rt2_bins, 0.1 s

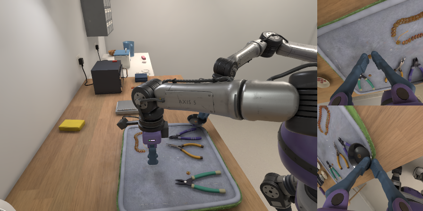R 444 277 63, 12 45 -88, -23 -85 -47, 3. L 455 584 62, 0 -2 -100, 67 -75 2, 8. Camera 184 890 465, 55 -68 -48, -78 -63 -1

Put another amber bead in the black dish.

0 128 128 128 128 128 128 255 127 110 132 125 129 133 240
